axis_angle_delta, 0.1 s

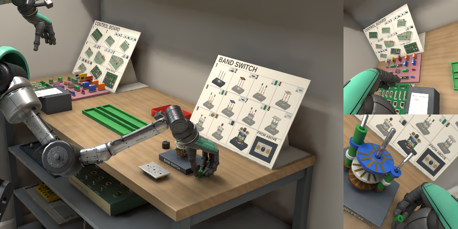R 195 -771 859, 0 0 -100, 83 -56 0, 6, tips 16 37 125, 21 58 126, 4 57 125, -13 54 121, -28 54 109. L 506 -67 1127, 0 0 -100, -100 0 0, 96, tips 15 12 123, 21 -106 124, 4 -106 125, -13 -107 122, -28 -104 102. Base. Camera -1091 -1107 1525, 89 30 -34, 32 -95 1

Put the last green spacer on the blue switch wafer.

right position: 0.0 0.0 0.0; gripper: 0.0; thumb: 0.0 1.0 -0.3; index: 0.0 -0.4 -0.2; middle: 0.0 -0.4 -0.1; ring: 0.0 -0.2 0.0; little: 0.0 -0.1 0.0
left position: 0.0 0.0 0.0
base: 0.0 0.0 0.0
